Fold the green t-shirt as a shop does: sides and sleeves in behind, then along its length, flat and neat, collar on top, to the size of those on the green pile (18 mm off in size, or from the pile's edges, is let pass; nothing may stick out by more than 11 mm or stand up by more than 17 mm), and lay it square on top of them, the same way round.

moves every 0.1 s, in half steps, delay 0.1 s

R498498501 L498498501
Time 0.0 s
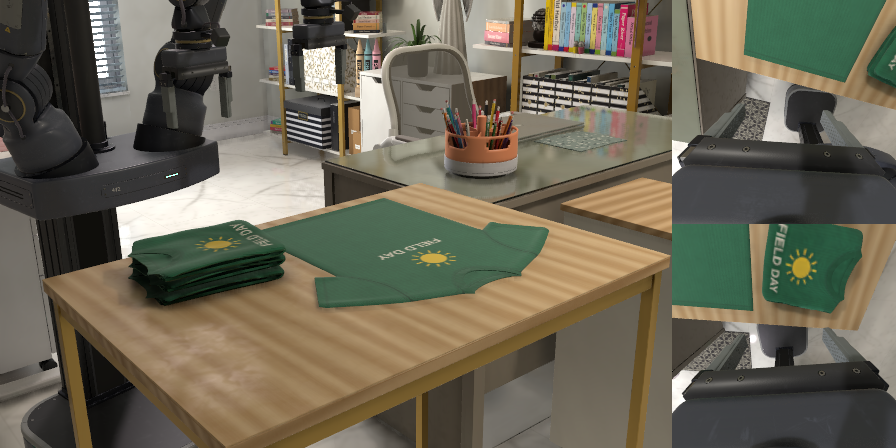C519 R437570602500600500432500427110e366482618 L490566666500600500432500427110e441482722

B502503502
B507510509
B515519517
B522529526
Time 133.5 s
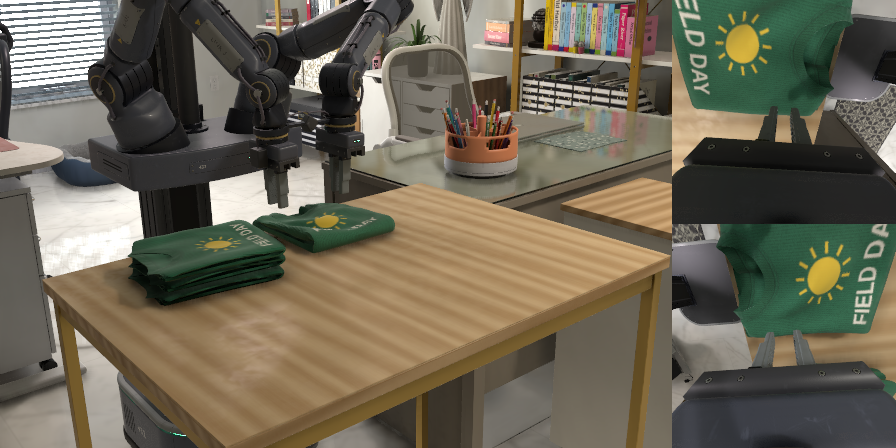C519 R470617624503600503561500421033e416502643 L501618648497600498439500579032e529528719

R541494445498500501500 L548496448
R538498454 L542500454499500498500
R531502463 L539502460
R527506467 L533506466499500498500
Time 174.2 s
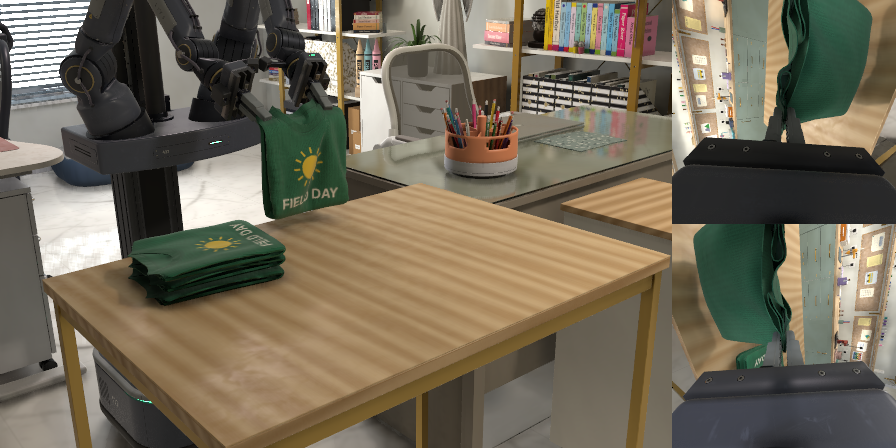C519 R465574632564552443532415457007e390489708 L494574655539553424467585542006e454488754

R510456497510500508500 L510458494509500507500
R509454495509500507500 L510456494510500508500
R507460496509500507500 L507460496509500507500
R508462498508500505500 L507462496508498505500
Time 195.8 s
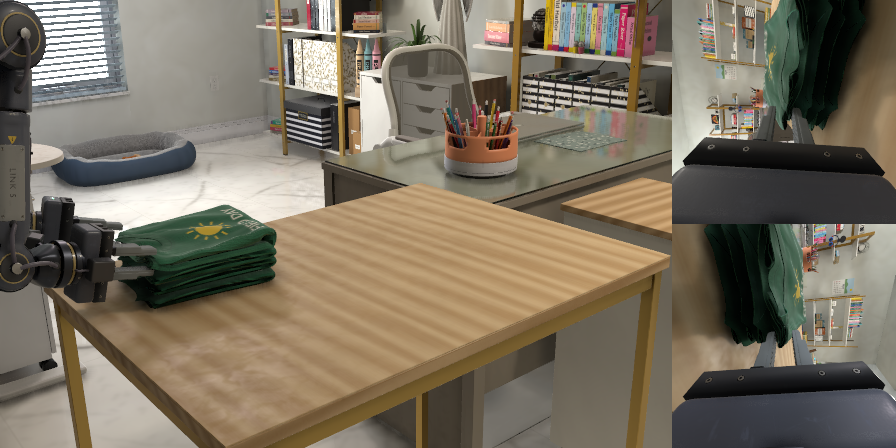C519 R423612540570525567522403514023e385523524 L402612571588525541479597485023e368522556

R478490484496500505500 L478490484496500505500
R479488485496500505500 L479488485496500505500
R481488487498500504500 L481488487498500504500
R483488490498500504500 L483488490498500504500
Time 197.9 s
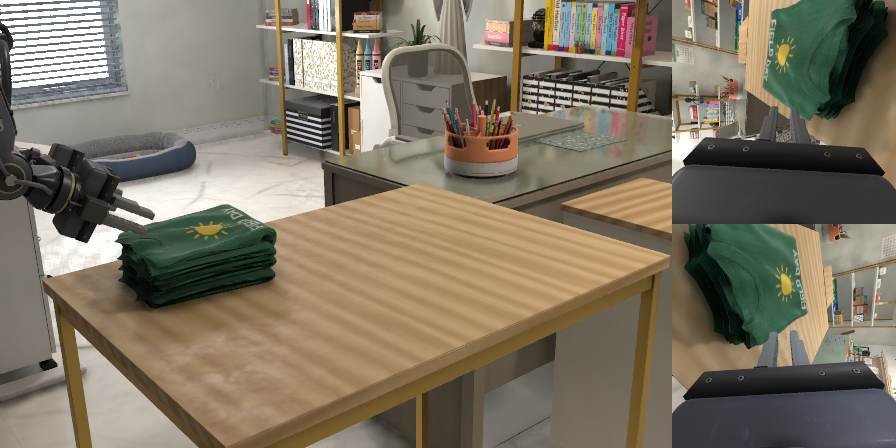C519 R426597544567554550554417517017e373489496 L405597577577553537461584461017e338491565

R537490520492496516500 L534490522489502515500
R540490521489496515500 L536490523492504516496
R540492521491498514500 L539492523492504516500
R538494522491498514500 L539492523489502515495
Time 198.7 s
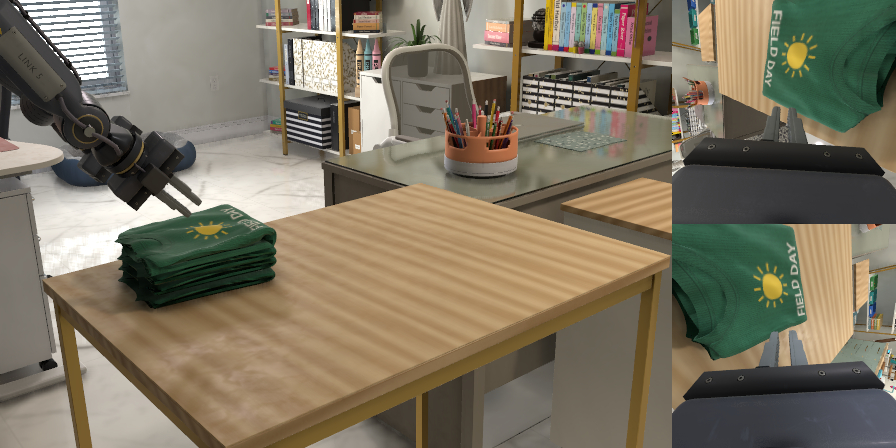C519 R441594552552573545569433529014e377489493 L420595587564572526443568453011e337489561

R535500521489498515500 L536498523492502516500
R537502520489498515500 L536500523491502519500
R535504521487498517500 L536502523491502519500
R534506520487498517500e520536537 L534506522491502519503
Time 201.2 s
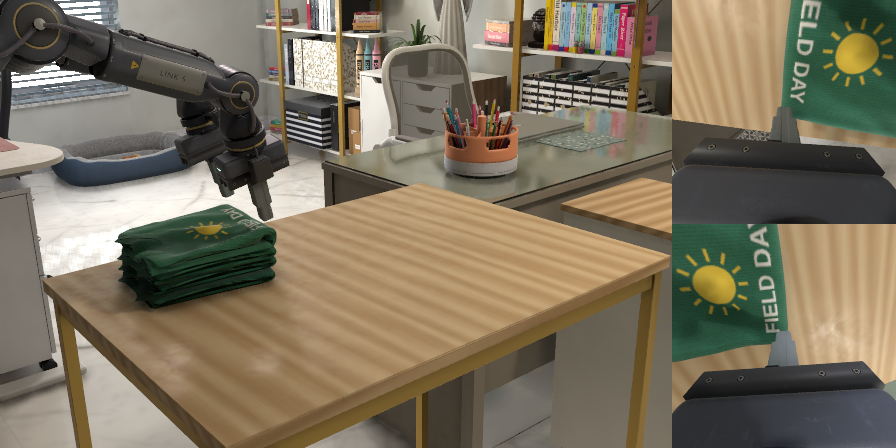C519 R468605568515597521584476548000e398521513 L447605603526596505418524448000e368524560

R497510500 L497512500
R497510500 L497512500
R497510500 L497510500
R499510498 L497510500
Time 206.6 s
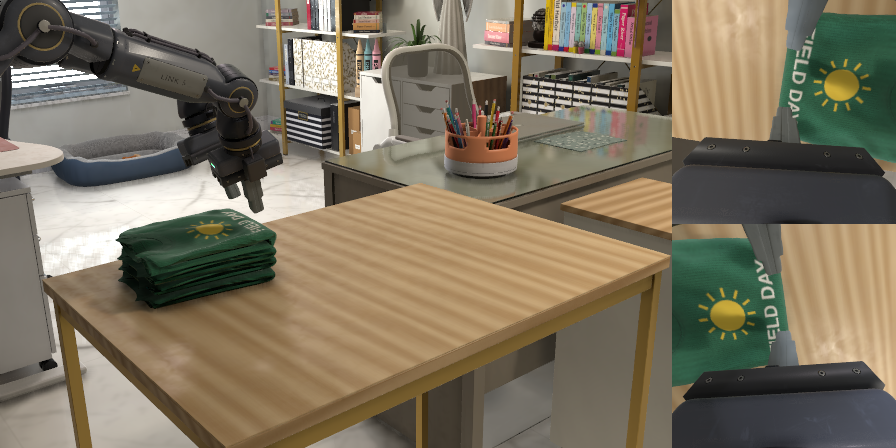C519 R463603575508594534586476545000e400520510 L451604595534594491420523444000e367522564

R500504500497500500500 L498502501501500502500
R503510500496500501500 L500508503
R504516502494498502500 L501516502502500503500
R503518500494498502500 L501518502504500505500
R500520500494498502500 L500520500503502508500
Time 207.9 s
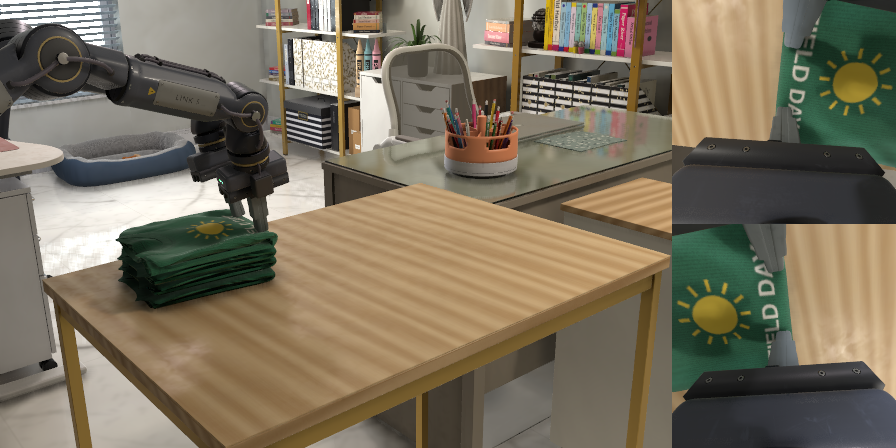C519 R465613576505597525586483548000e403531515 L452613596524597493418517446000e371533565

R497508500 L496508498
R497506500 L499506498
R499506498 L499504498
R499506498 L497504500
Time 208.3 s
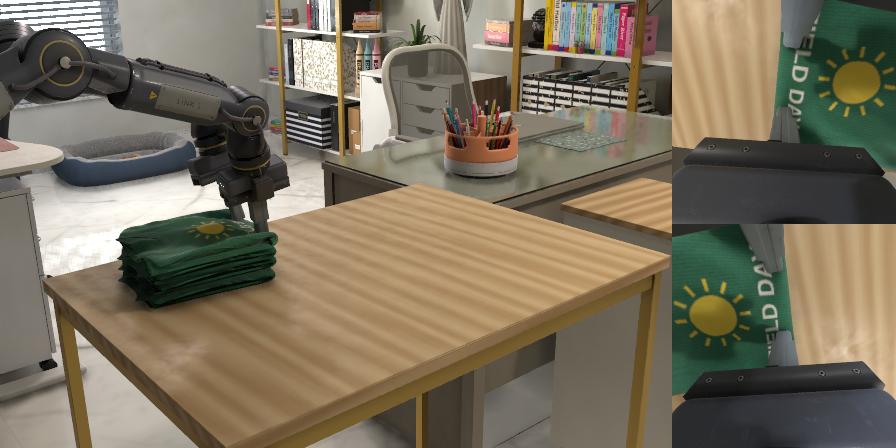C519 R465615576505597525586483548000e403532515 L452615596525597493418517446000e371534565

L497504500
hold
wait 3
R499500498 L498500497
R498496497 L498494497
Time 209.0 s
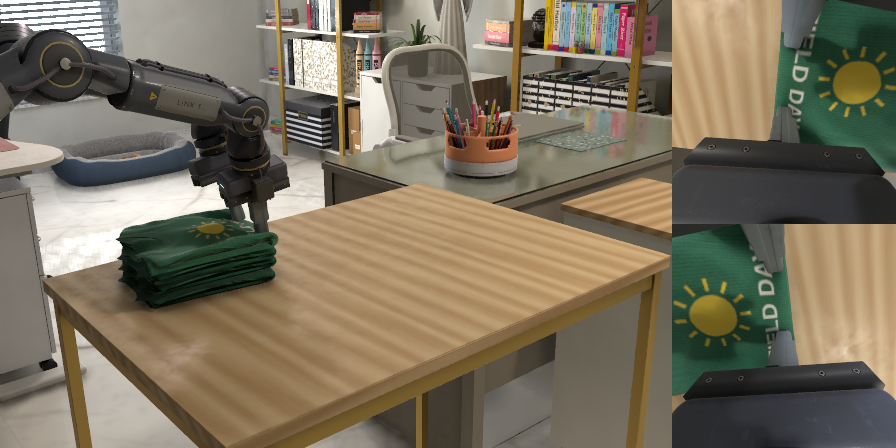C519 R465615576505597525586483548000e403533515 L452615596525597493418517446000e371534565

R498488497 L499486498
R498478497 L499478498
R498474497 L496472498502502499500
R498472497500500497500 L494472499e499490491
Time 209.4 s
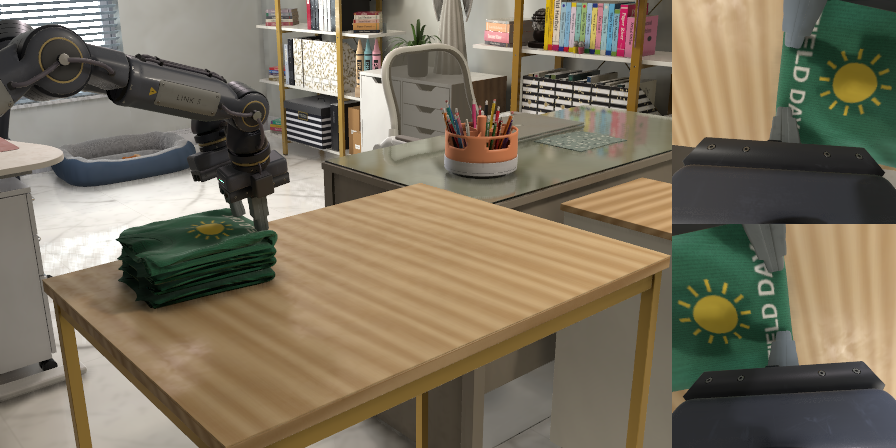C519 R465612576505597525586483548000e403531514 L452612596524597493418517446000e371533565

R500474493499500496500 L494474505503500498500
R502474489498500494500 L492476506505498496500
R502478486499502496500 L490476507506498498500
R502476489501502494500e489482498 L490476507504500499500
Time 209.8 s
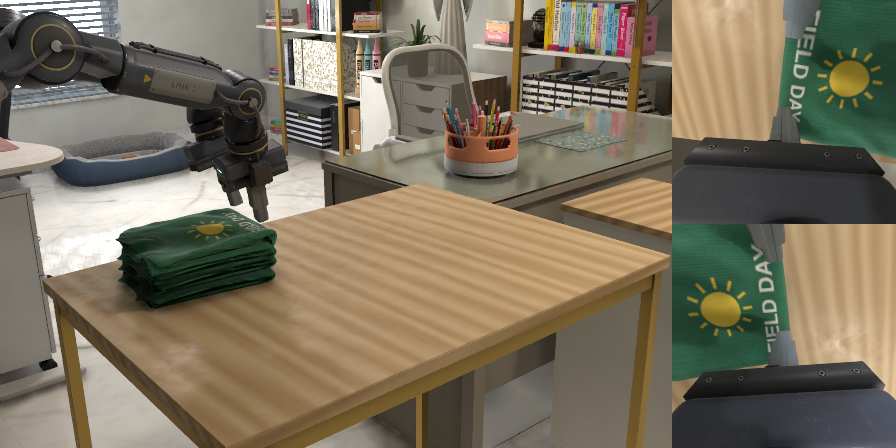C519 R465606574508597524586480548000e401525513 L451606597526596496418520446000e370528562

R501478487e490486500 L489478508503500498500
R499476486502500496500 L486478508
R500480483502500496500 L486478508503500498500
R501480484 L485480506503500498500
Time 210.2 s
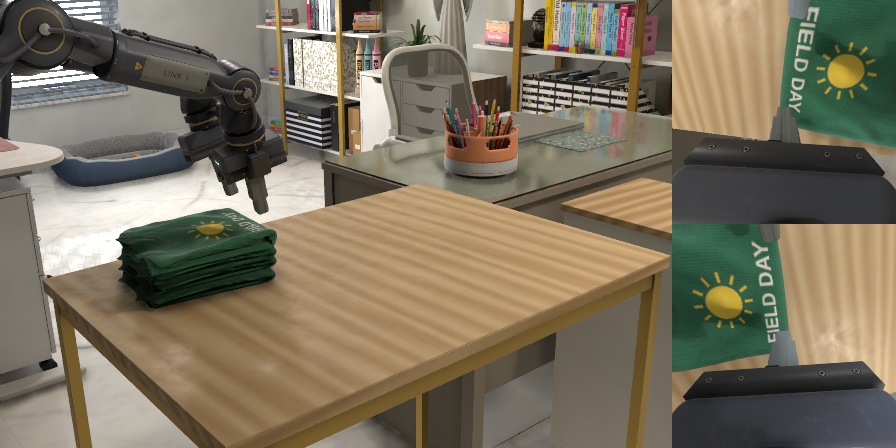C519 R466602571511596526585477547000e399520512 L449602599527596498418522447000e368523561

R498486487500500497500 L486484505
R499488491 L491490504502500499500
R498494494 L494494502
hold
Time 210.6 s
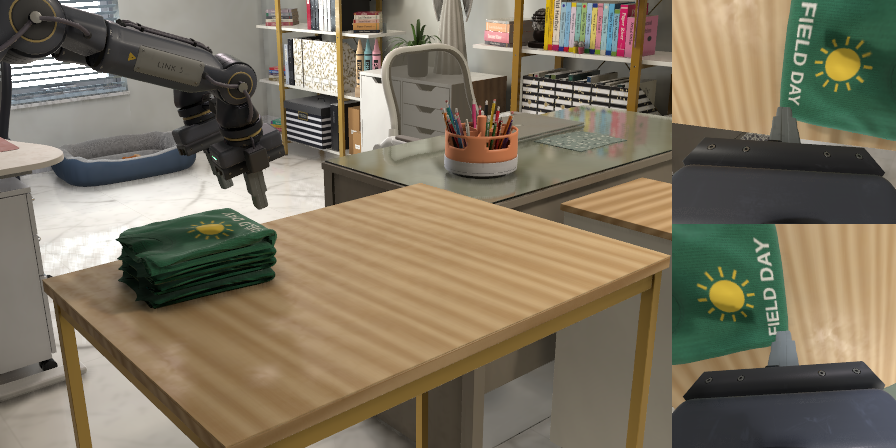C519 R466600570513596526585476547000e398518511 L447600600528596499419524447000e366520561

hold
hold
R492496496 L494498495
R486496491497500500500 L486496491
R477494485 L477494485501500502500
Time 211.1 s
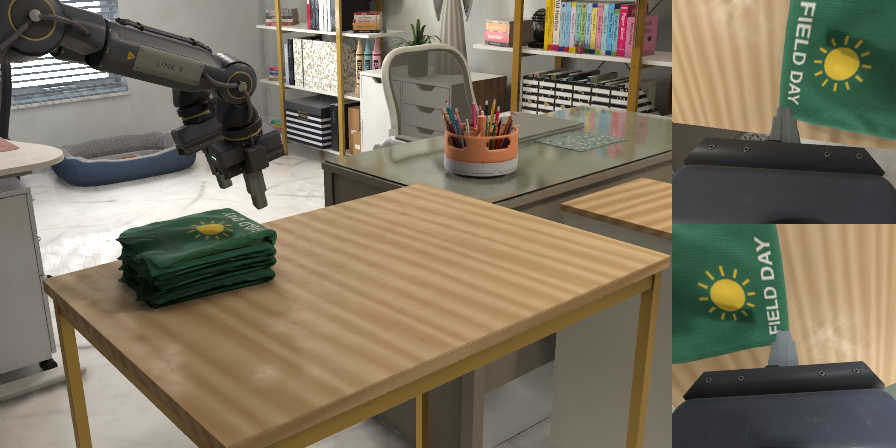C519 R465600569513596525585476547000e397516511 L446600600528596499419524447000e366519560

R469494481 L470494482
R464494477497500500500 L462496478500500503500
R458496473496500501500 L458496476501500504500
R457496475496500501500 L456498473
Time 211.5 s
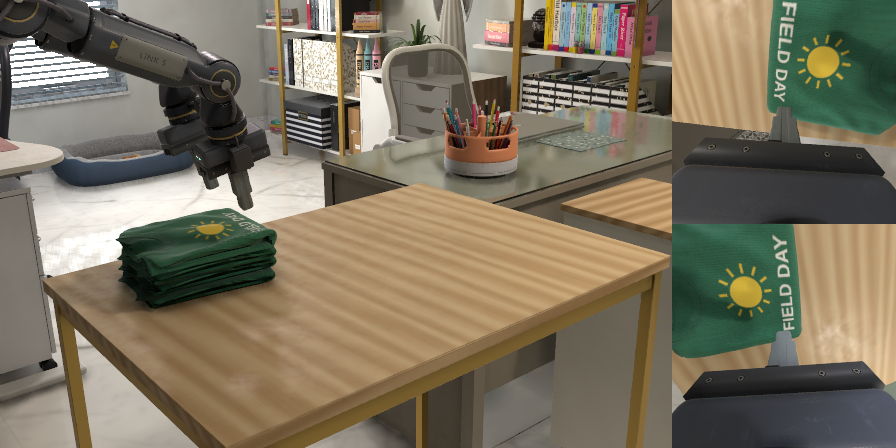C519 R458599564513596523585477548000e392509509 L439599595526596500418522447000e362512556

R456498473497500502500 L456498473502500503500
R456498473496500501500 L456498473501500504500e484474475
R456498473496500501500 L457498475501500504500
R456502473494500502500 L457500475501500504500
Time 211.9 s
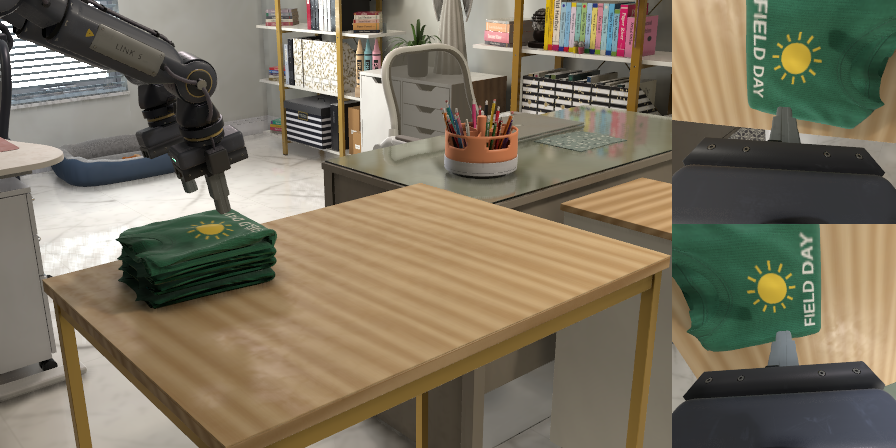C519 R450599560512597521585479548000e388504507 L431599591524597501418521447000e359507553

R457504472e476482498 L455504476499500506500
R457506475494498502500 L456506473500500507500
R457508475 L457508475
R458512473494500502500 L458510473501500504500
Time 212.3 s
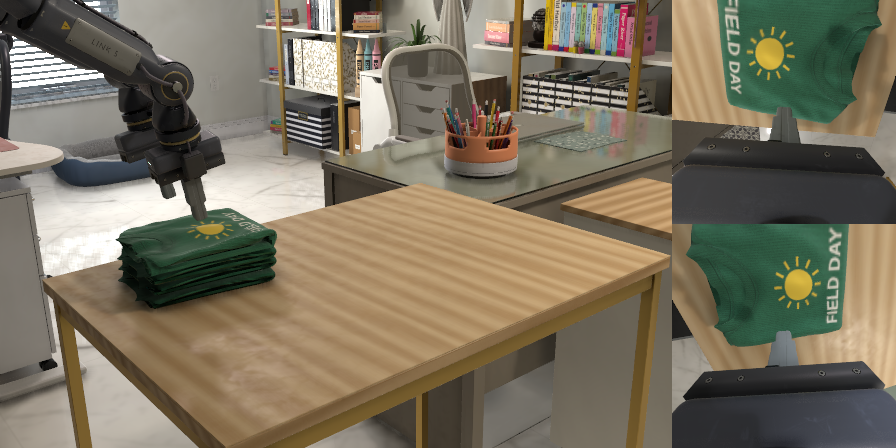C519 R441600554511598517585482550000e383499505 L422600585520598501417518447000e355502549

R458512473495500504500 L457512475499500506500
R462512478495500504500 L461514477500500507500e493494480
R466510480 L467512479e496496481
R474508484497500500500 L475510483
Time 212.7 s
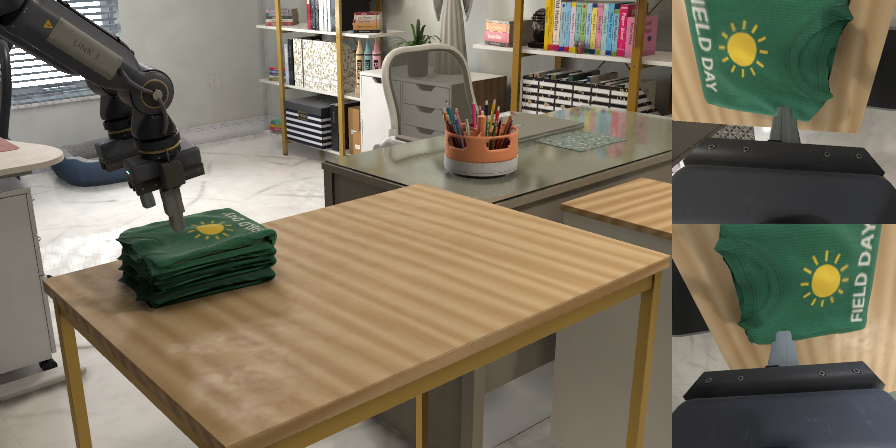C519 R432603549509599514585485550000e378496504 L414603580517599501416515447000e352498544

R483506487497500500500 L483504490501500502500
L491502494
R496500498
hold
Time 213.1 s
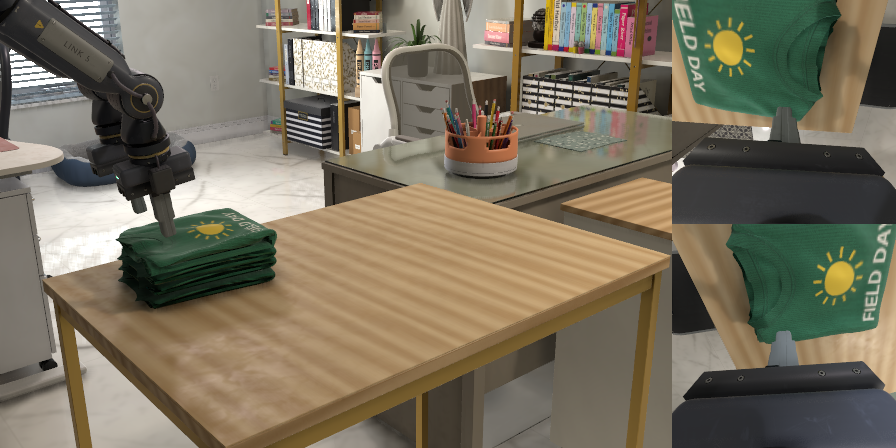C519 R430604548509599513585486550000e377495504 L412604579516599502416514447000e351498543

hold
R499500498 L497500500
R500504500 L497504500498502501500
R500508500498500501500 L500508500
R498512501 L500512500500500503500
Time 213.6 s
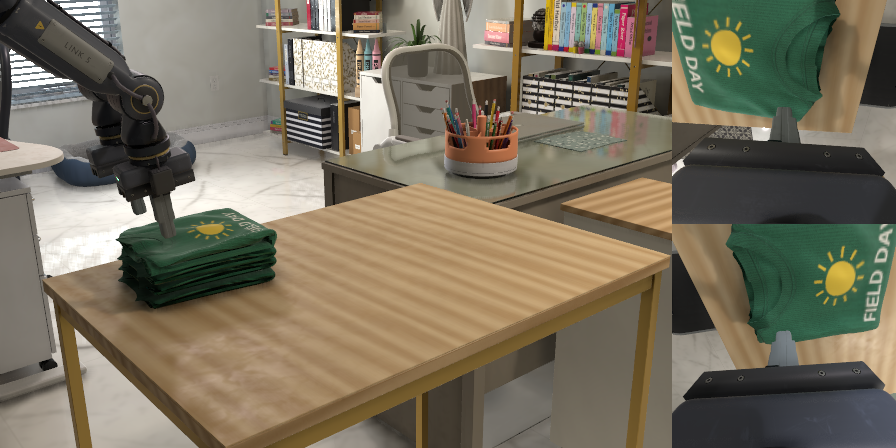C519 R430605548509599513585486550000e377496504 L411605579515599501416514448000e351498543

R498514501500500503500 L500516500
R499516498498500504500 L499516498500500503500
R499518498 L500518500
R500520500498500501500 L500518500500500503500
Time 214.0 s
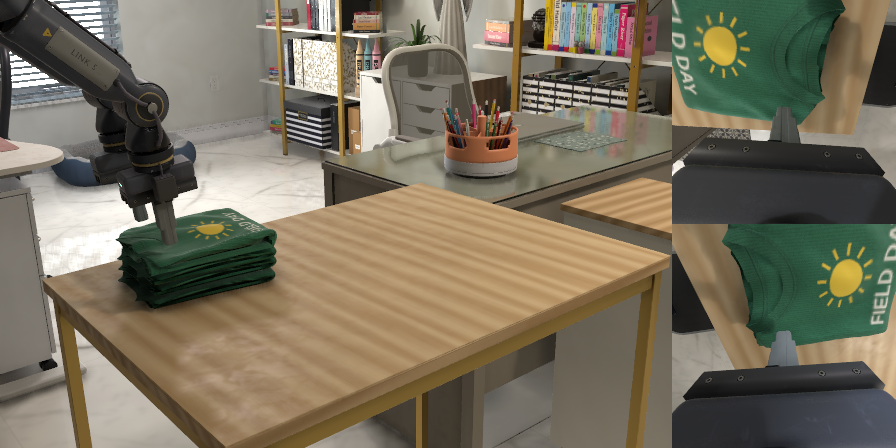C519 R431608548507599511585489551000e379498505 L412608579513599501416512448000e353500544

R498518501498500501500 L498518501500500503500
R498518501497498502500 L498518501498502504500
R500516500 L498516501
R500512500498500501500 L500512500500500503500
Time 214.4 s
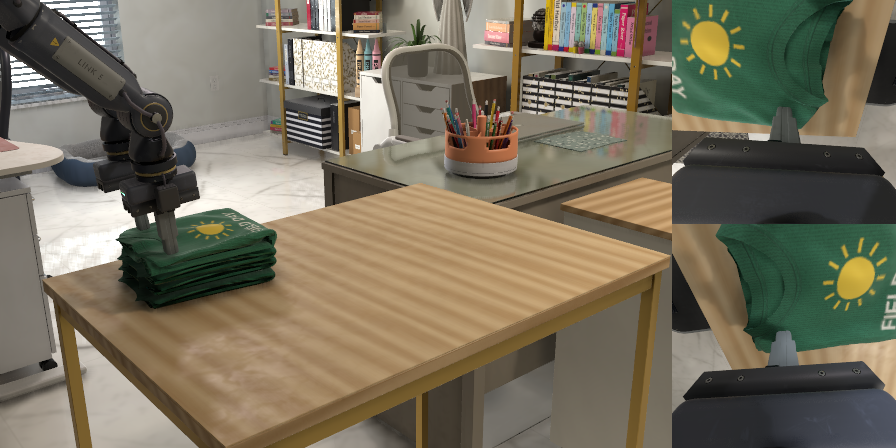C519 R431612548505599509585491552000e381500508 L412613579511599500415509448000e356503545

R499510498 L499508498
R499506498 L499506498
hold
R497500500
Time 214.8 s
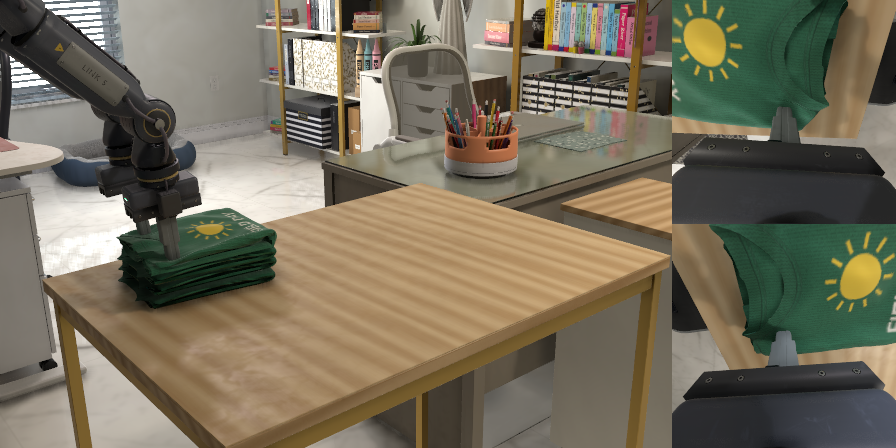C519 R431614548505599509585491551000e382502509 L412615579510600500415508448000e357504546

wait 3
R498498497 L496498498
R496498495 L495500496
R495498494 L494500495
R492500493 L494500492
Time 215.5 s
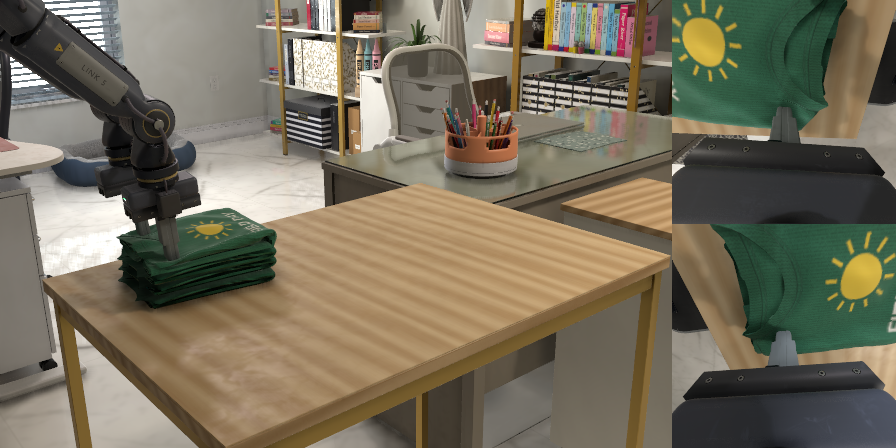C519 R431614548505599509585491551000e382502508 L412615579510600500415508448000e357504545

R492500493 L492498493
R494500495 L494498495
R495498494 L494498495
R495498494
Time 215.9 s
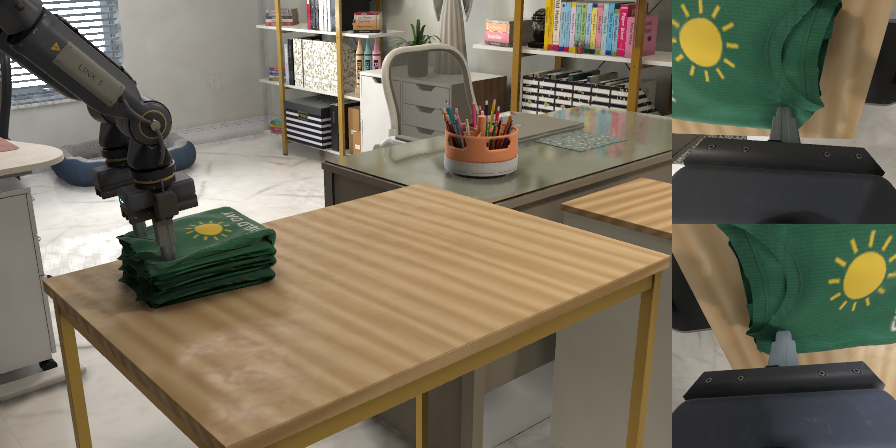C519 R430615547505599509585491551000e382501508 L411615578510599500415508448000e357503545

L495498496
R498500497
Re498504507
L499500498
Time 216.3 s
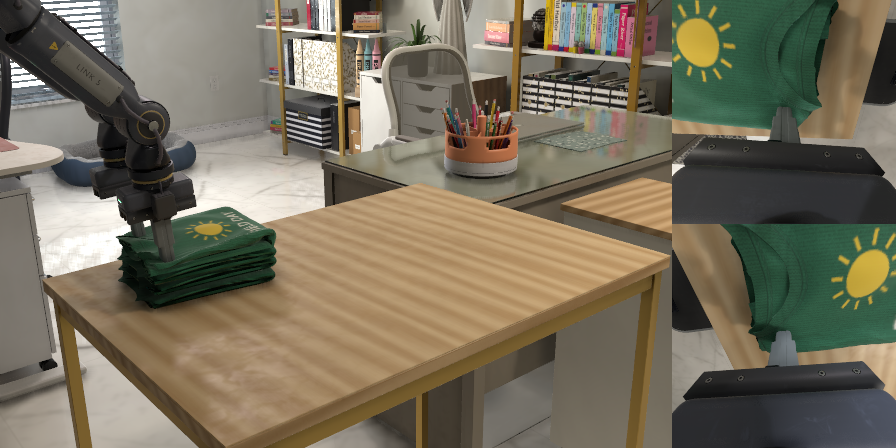C519 R429615546505599509585491551000e381501507 L410615577510600500415508448000e356503545

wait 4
R499500498
hold
hold
R499496498
R499492498500498500500
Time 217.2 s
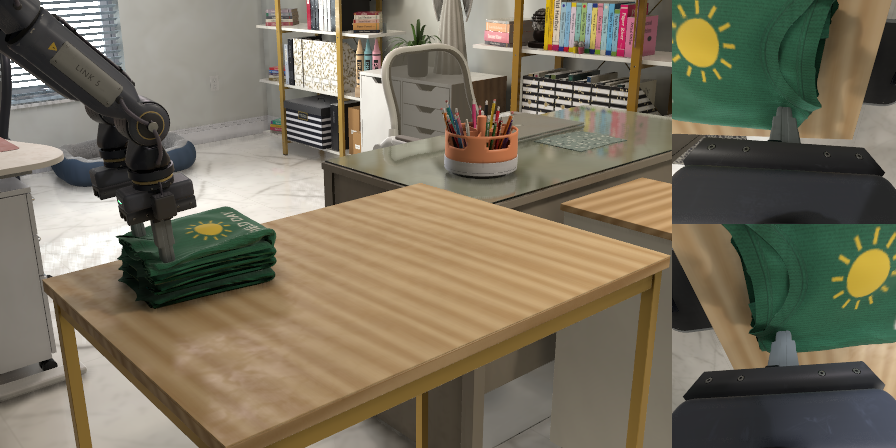C519 R429615546505599509585491551000e381501508 L410615577510600500415508448000e357503545

R498486497
R496484495500496500500
R494482492498492501500
R492484489498490501500
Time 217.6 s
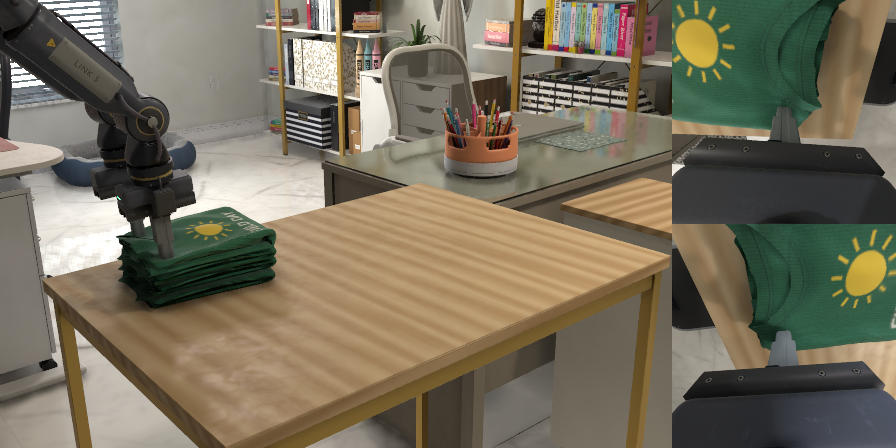C519 R429613545505599509585491553000e381500507 L410615577510600500415508448000e357503545

R488486484500488503500
R485488479500486503500
R484492475498486501500
R485496476500488500500
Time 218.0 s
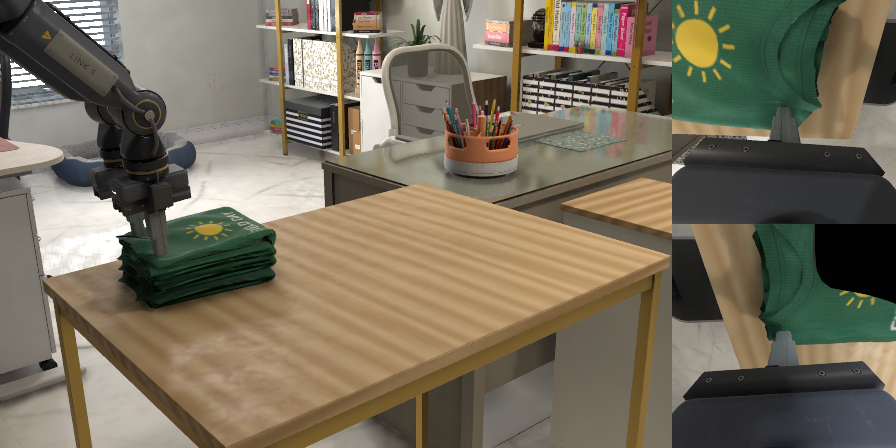C519 R427610542502600508580493560000e381497503 L410615577510600500415508448000e356503545

R484500475498488501500
R484502475497486500500
R485504476497486500500
R485506476497486500500
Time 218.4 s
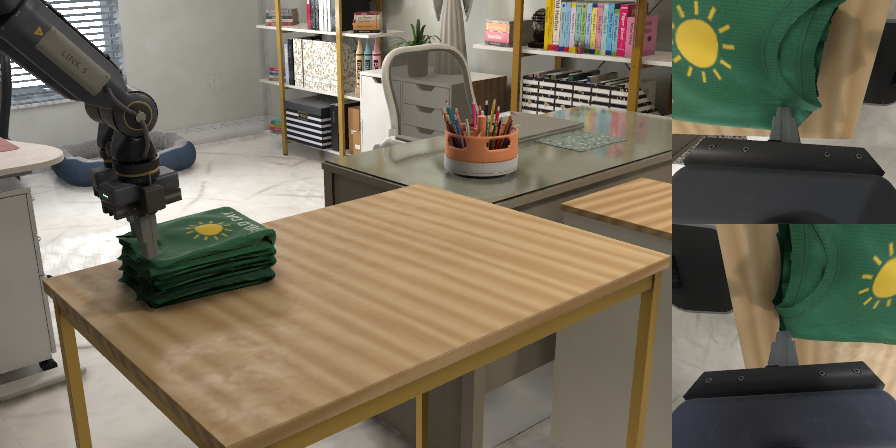C519 R424610537501600508574494567000e381494500 L410615577510600500415508448000e357503545

R490508480498488501500
R492510486498490501500
R496516491498492501500
R495520494
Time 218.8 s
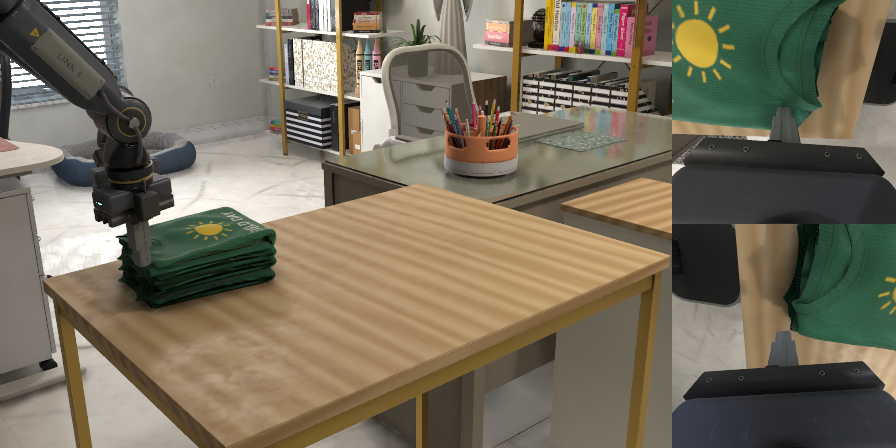C519 R422612533500600506568495573000e382494498 L410615577510600500415508448000e357503545

R496522495498496501500
R498518497
R499514498
R497510500e501510514
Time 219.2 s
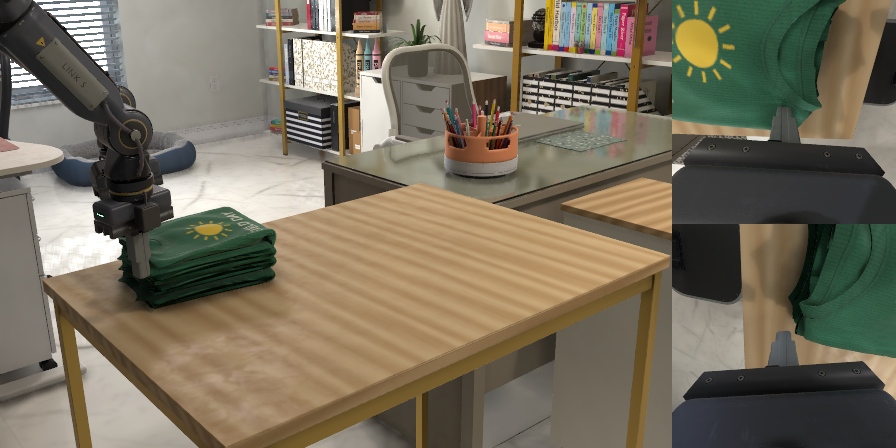C519 R422616532499600505565497576000e384496499 L410615577510600500415508448000e357503545

R497504500500498500500e498506511
Re499504506
hold
hold
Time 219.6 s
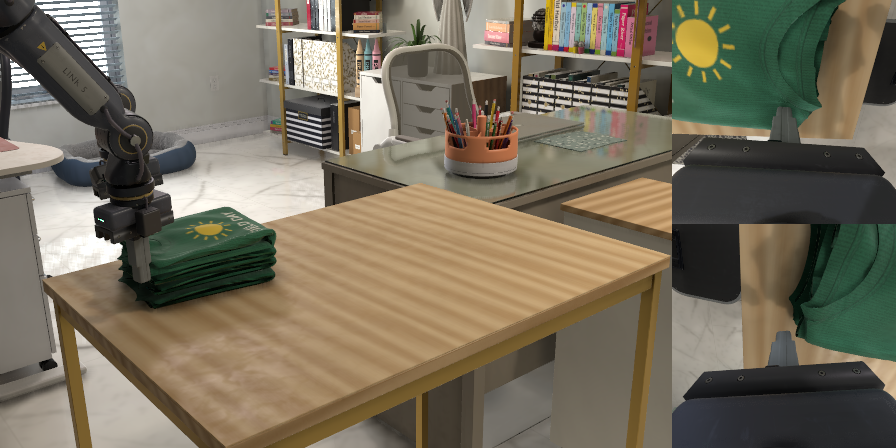C519 R422618533499600505564497576000e384497501 L410615577510600500415508448000e357503545

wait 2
R500500500
hold
R501500502
R502498503
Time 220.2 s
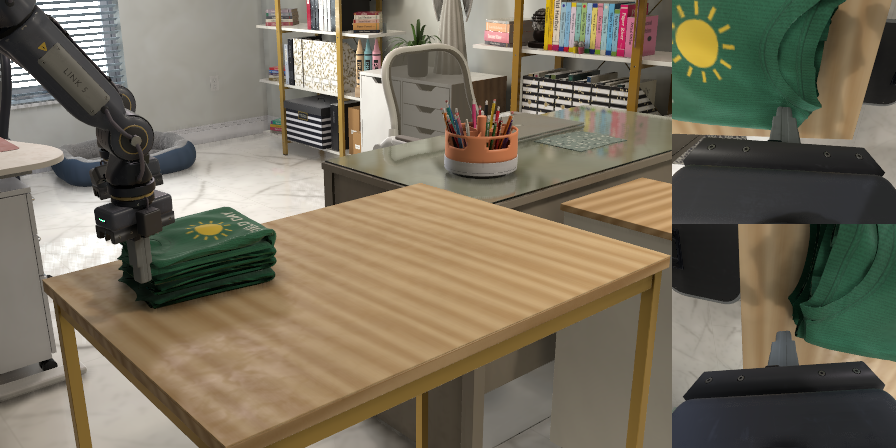C519 R422618533499600505564497576000e384497501 L410615577510600500415508448000e356503545

R504498505
R505498506
R505498506
R504498505
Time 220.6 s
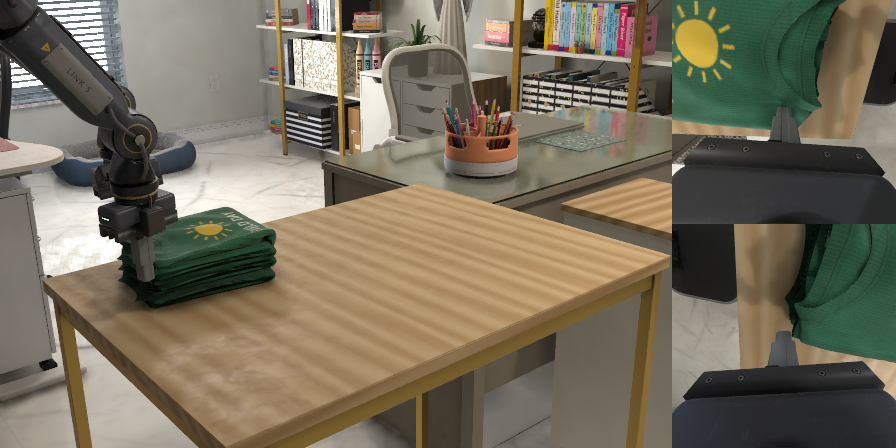C519 R423618534499600505564497576000e384498501 L410615577510600500415508448000e357503545

R504500505
R504500505
R504498505
hold
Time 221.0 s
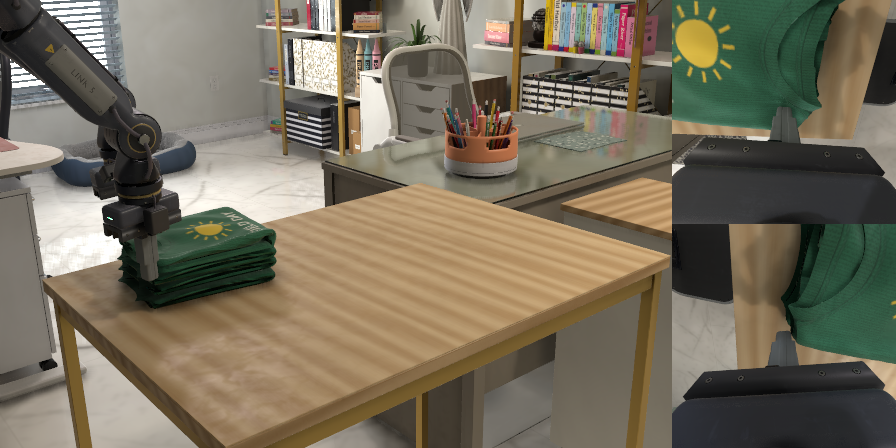C519 R424618535499600505564497576000e385498502 L410615577510600500415508448000e357503545

R500498503
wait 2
L499496498
R498498497 L499494498
R495498496 L498490501
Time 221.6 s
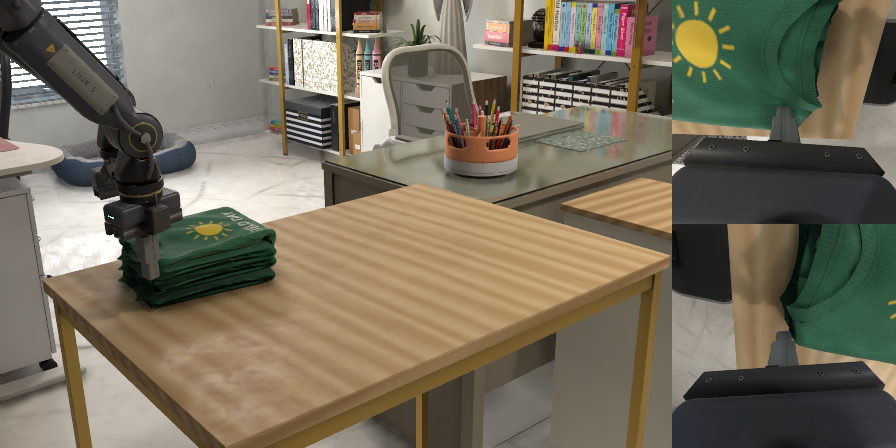C519 R425618535499600505564497576000e385498502 L410614577510600500415508448000e356503544

R494498495 L498488501
R495496496 L499484498
R496492495500502500500 L499484498e499498491
R496486495500504497500 L499484498
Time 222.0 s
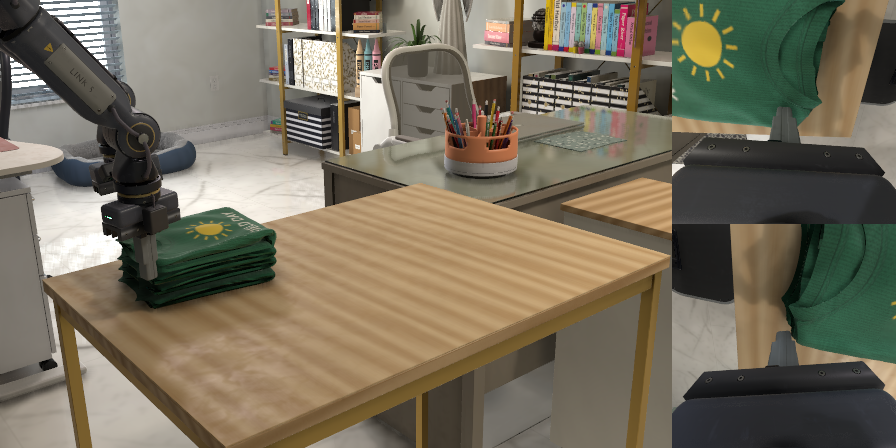C519 R424617535499600505564497576000e384498501 L410612577510600500415508448000e355502544

R495480496500506497500 L497486500
R495476496502506499500 L497484500
R496474498503506498500 L497484500
R501472504503510498500 L499482498500500497500
